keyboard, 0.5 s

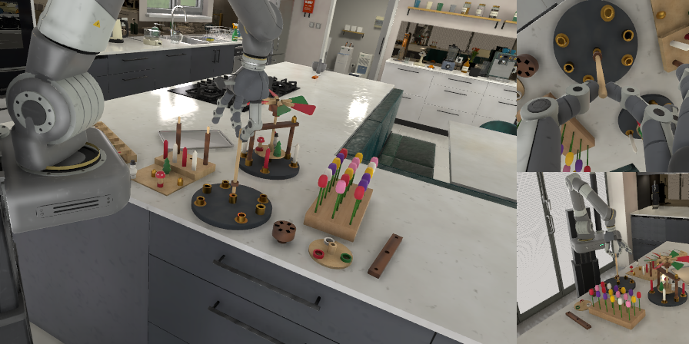R 1 329 937, -4 100 7, -54 -8 84, 4, tips 0 -16 175, 30 98 175, 0 12 178, -30 98 175. Base. Camera 569, 6 43 90, 99 -14 0

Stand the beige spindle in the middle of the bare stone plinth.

> f9 w1 x4
